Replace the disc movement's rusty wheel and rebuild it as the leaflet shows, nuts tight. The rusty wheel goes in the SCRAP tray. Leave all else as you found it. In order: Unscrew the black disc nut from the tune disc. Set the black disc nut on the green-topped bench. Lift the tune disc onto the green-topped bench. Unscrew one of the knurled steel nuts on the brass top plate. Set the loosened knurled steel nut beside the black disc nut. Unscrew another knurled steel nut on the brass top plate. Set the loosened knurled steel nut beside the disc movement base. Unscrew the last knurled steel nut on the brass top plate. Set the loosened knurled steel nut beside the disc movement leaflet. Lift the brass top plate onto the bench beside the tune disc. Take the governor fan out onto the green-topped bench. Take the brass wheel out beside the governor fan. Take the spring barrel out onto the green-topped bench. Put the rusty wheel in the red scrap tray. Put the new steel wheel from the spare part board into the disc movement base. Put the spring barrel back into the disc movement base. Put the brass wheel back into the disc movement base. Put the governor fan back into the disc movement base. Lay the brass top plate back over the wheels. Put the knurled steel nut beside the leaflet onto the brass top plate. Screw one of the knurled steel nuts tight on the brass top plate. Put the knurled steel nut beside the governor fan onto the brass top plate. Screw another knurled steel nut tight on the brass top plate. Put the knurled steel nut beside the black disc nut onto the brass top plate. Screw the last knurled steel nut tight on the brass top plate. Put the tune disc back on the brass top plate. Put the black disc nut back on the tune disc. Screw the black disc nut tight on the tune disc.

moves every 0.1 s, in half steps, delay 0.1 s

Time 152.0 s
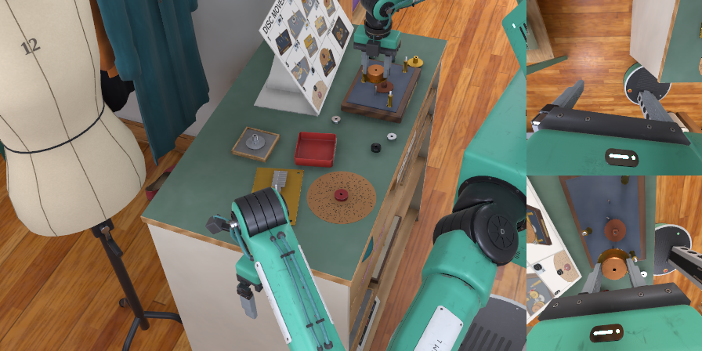C548 R546774584500600500592500461045e634707614 L478752406501600500557500582110e515737331

R471532428e435500491
R474560431e429512491
R478566440e436518493
R483570452e442526493
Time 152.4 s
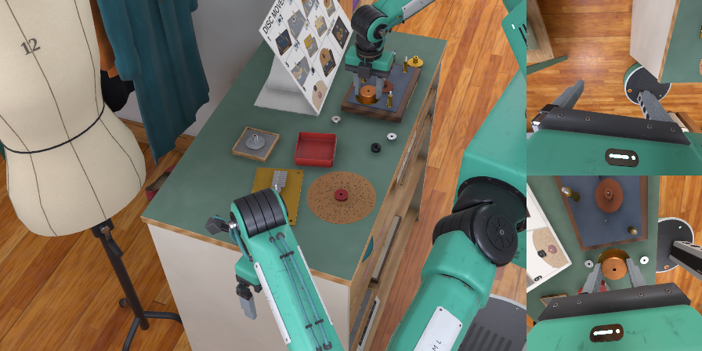C548 R539782569501600500592499461045e621706612 L477752406501600500557500582110e515737331

R490574465e453532495
R496566482e470528498
R499550493
R501532499
